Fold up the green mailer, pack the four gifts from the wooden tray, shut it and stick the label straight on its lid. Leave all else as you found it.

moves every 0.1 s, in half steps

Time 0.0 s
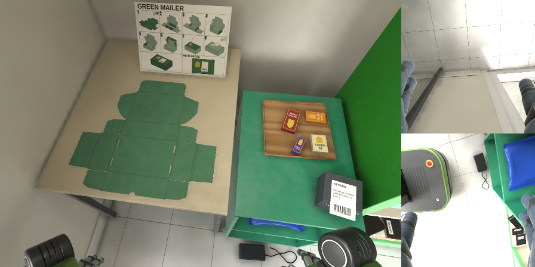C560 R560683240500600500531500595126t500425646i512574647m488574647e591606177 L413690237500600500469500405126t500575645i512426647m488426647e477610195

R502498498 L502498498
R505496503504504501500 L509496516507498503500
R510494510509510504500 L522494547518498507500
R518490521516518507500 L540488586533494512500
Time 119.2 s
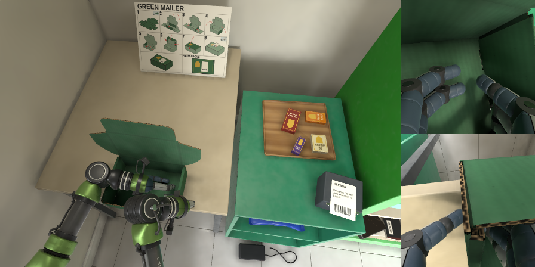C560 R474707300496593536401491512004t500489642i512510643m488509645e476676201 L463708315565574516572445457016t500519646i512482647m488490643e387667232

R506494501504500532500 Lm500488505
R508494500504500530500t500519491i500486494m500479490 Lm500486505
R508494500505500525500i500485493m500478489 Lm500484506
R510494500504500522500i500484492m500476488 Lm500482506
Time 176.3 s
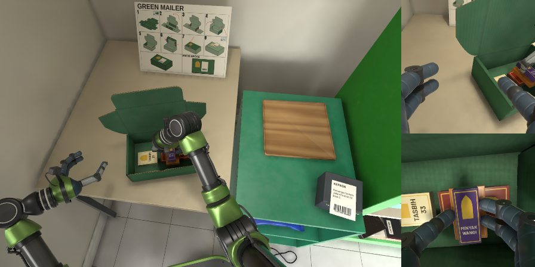C560 R465699346497599517599500515031t500475645i512523646m488523646e520671265 L405673324529538588595500469074t500547645i512455647m488455647e422679215

R502498498t500494500i500506500m500506500
Rt500496500
Rt500497501i500504500m500504500
hold
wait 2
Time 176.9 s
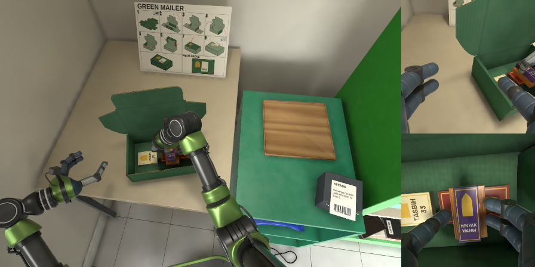C560 R465699346497599517599500515042t500470646i512529646m488529646e520671265 L405673324529538588595500469074t500547645i512455647m488455647e422679215

hold
hold
R504498499
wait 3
R502476498
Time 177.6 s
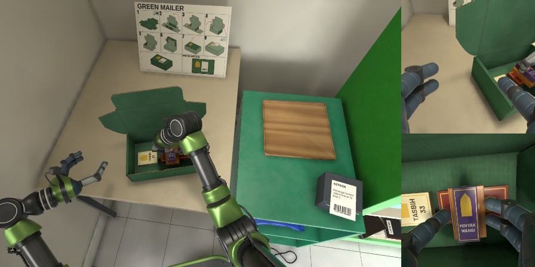C560 R465699346497599517599500515042t500470646i512529646m488529646e520671265 L405673324529538588595500469074t500547645i512455647m488455647e422679215

R502450500t500496500i500505500m500505500
R506416499504498501500t500487500i500513500m500513500
R520400498511496504500t500484500i500516500m500516500
R557404499531484514500
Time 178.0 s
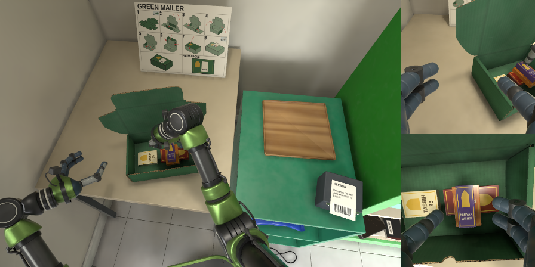C560 R466689346497598519599500516061t500460646i512538647m488538647e519670267 L405673324529538588595500469074t500547645i512455647m488455647e422679215

R597420497554472524500
R634446496572462533500
R652464494585456536500
R660476496589456537500
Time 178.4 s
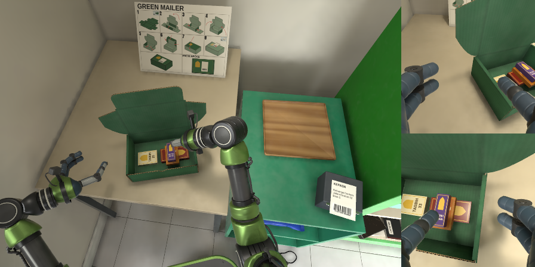C560 R487677347471580553592507539074t500454646i512545646m488545646e532676254 L405673324529537588595500469074t500547645i512455647m488455647e422679215

R656482497589456537500
R638484499580462535500
R614488500567468529500
R573492500545480520500
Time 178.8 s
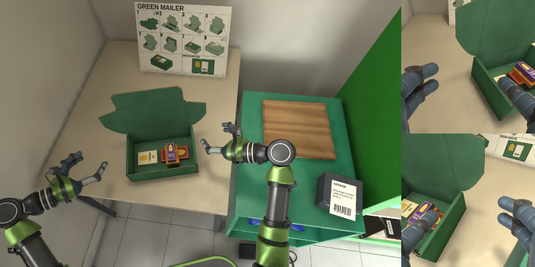C560 R507674347447547571581503559075t500454646i512545646m488545646e539679238 L405673324529538588595500469074t500547645i512455647m488455647e422679215

R539496500
hold
hold
hold
R500498498
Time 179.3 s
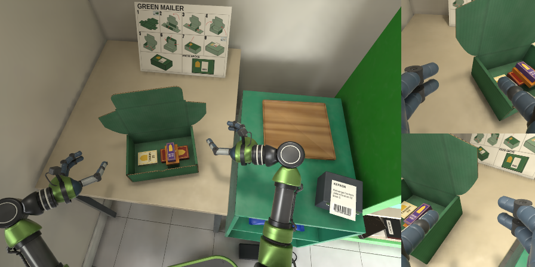C560 R511673347442538572578500562075t500454646i512545646m488545646e540679238 L405673324529538588595500469074t500547645i512455647m488455647e422679215

R500490498e500490500 L502490498e500492500
R500474498e500476500 L502474498e500476500
R502456498e500458502 L500454498e500460500
R502438498e501448504 L500438498e498448502
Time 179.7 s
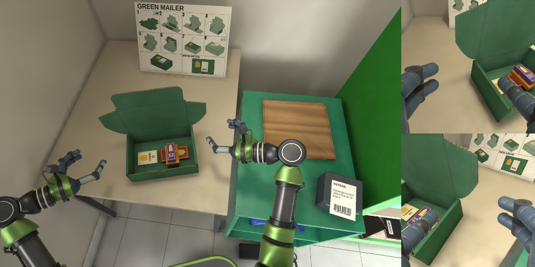C560 R511669347442538573578500562075t500454646i512545646m488545646e540676238 L405669324529538588595500469074t500547645i512455647m488455647e422676215

R502434498e501444504 L500434498e498444502
R500436498e501444504 L500436498e498444502
R500442498e500446502 L502440498e500446500
R500446498e500446502 L502444498e500446500
